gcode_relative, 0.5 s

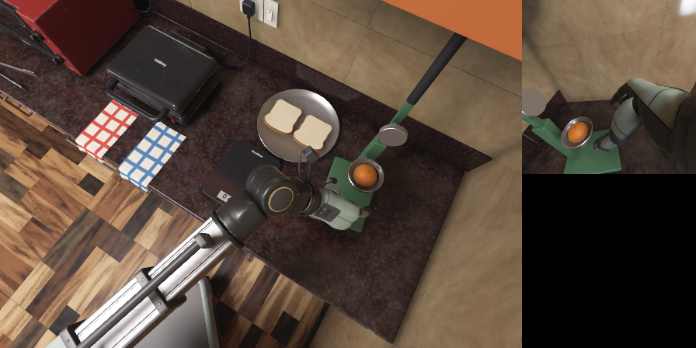R 329 -738 270, 36 -55 -75, -84 -54 0, 54, tips 15 0 124, 15 93 126, 6 44 74, -10 40 66. Camera 211 -507 901, 32 -8 -95, -23 -97 0

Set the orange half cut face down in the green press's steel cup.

M2
